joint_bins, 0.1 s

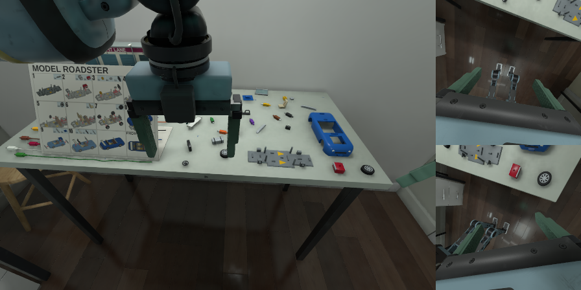R joints 84 75 -43 92 106 -89 -12, 493 -440 119, 10 45 -89, 47 -81 -35, 110. L joints 144 20 -85 101 -66 98 -97, 430 41 268, 0 0 -100, 0 -100 0, 110. Torso joints 361. Base. Head 0 42. Camera 214 0 469, 74 0 -67, 0 -100 0

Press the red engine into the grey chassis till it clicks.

142 119 113 121 125 127 117 255 128 128 128 128 128 128 128 255 128 128 128 128 128 128
